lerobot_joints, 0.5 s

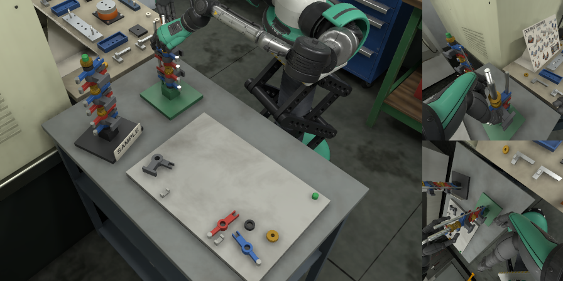R joints 1 76 30 119 122 -81 105, 404 -235 247, -2 99 -17, 40 -15 -90, 96, tips 15 -12 123, 21 106 124, 4 106 125, -13 107 122, -28 104 102. L joints 122 28 -95 104 81 -57 87, 504 -89 244, -4 -45 -89, -99 11 -1, 36, tips 16 -13 122, 15 -86 126, 6 -43 68, -10 -42 58, -23 -41 51. Torso joints 228. Base. Camera 918 925 1079, -31 -55 -77, -86 50 -1
{"right_j1.pos": 0.7, "right_j2.pos": 76.2, "right_j3.pos": 29.7, "right_j4.pos": 119.2, "right_j5.pos": 121.6, "right_j6.pos": -81.2, "right_j7.pos": 105.1, "right_grip.pos": 100, "right_thumb_x.pos": 15.0, "right_thumb_y.pos": -12.0, "right_thumb_z.pos": 123.1, "right_index_x.pos": 21.1, "right_index_y.pos": 105.7, "right_index_z.pos": 124.2, "right_middle_x.pos": 4.0, "right_middle_y.pos": 106.2, "right_middle_z.pos": 125.3, "right_ring_x.pos": -12.5, "right_ring_y.pos": 106.7, "right_ring_z.pos": 121.6, "right_little_x.pos": -28.2, "right_little_y.pos": 104.4, "right_little_z.pos": 102.2, "left_j1.pos": 122.4, "left_j2.pos": 28.3, "left_j3.pos": -95.4, "left_j4.pos": 104.3, "left_j5.pos": 80.6, "left_j6.pos": -56.9, "left_j7.pos": 87.5, "left_grip.pos": 38, "left_thumb_x.pos": 16.5, "left_thumb_y.pos": -12.9, "left_thumb_z.pos": 121.8, "left_index_x.pos": 14.7, "left_index_y.pos": -85.5, "left_index_z.pos": 125.7, "left_middle_x.pos": 6.5, "left_middle_y.pos": -43.2, "left_middle_z.pos": 67.9, "left_ring_x.pos": -10.1, "left_ring_y.pos": -41.7, "left_ring_z.pos": 57.8, "left_little_x.pos": -22.5, "left_little_y.pos": -41.2, "left_little_z.pos": 51.5, "t1.pos": 228.4, "forward.pos": 0.0, "left.pos": 0.0, "turn_left.pos": 0.0}

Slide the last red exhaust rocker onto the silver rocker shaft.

{"right_j1.pos": 0.7, "right_j2.pos": 76.3, "right_j3.pos": 29.6, "right_j4.pos": 119.1, "right_j5.pos": 121.6, "right_j6.pos": -81.2, "right_j7.pos": 105.1, "right_grip.pos": 100, "right_thumb_x.pos": 14.9, "right_thumb_y.pos": -11.9, "right_thumb_z.pos": 123.1, "right_index_x.pos": 21.1, "right_index_y.pos": 105.6, "right_index_z.pos": 124.2, "right_middle_x.pos": 3.9, "right_middle_y.pos": 106.2, "right_middle_z.pos": 125.3, "right_ring_x.pos": -12.6, "right_ring_y.pos": 106.7, "right_ring_z.pos": 121.6, "right_little_x.pos": -28.2, "right_little_y.pos": 104.3, "right_little_z.pos": 102.2, "left_j1.pos": 122.4, "left_j2.pos": 28.1, "left_j3.pos": -95.4, "left_j4.pos": 104.1, "left_j5.pos": 80.7, "left_j6.pos": -56.9, "left_j7.pos": 87.4, "left_grip.pos": 74, "left_thumb_x.pos": 15.3, "left_thumb_y.pos": 11.7, "left_thumb_z.pos": 123.8, "left_index_x.pos": 15.6, "left_index_y.pos": -105.8, "left_index_z.pos": 123.9, "left_middle_x.pos": 6.5, "left_middle_y.pos": -43.2, "left_middle_z.pos": 73.9, "left_ring_x.pos": -10.0, "left_ring_y.pos": -40.4, "left_ring_z.pos": 66.2, "left_little_x.pos": -21.7, "left_little_y.pos": -39.7, "left_little_z.pos": 58.2, "t1.pos": 228.5, "forward.pos": 0.2, "left.pos": 0.0, "turn_left.pos": 0.0}
